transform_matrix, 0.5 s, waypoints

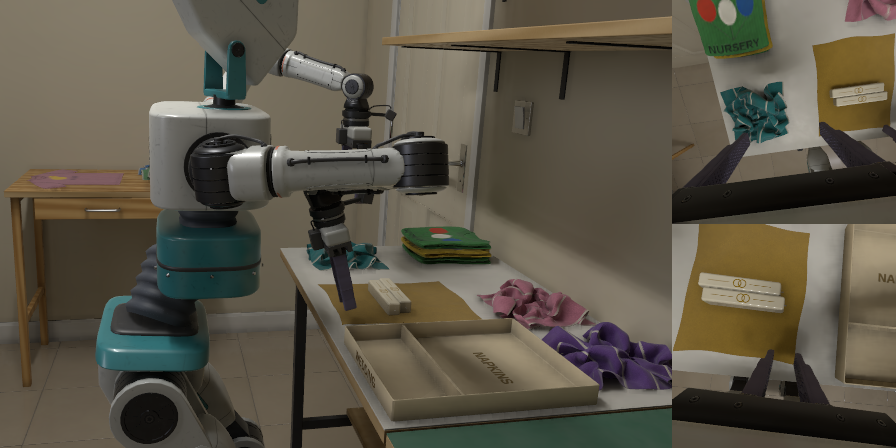R 315 -57 45, 26 -1 -97, -4 -100 0, 37. L 406 282 198, 0 0 -100, 0 -100 0, 128. Base. Camera -30 -1318 513, 23 94 -23, 97 -23 5
right matrix: 0.966 -0.036 0.257 0.315 -0.036 -0.999 -0.005 -0.057 0.257 -0.004 -0.966 0.045; gripper: 0.037
left matrix: 1.000 0.000 0.000 0.406 0.000 -1.000 0.000 0.282 0.000 0.000 -1.000 0.198; gripper: 0.128
base: 0.000 0.000 0.000

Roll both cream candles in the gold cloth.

right matrix: 0.966 -0.016 0.259 0.313 -0.016 -1.000 -0.003 -0.058 0.259 -0.001 -0.966 0.044; gripper: 0.035
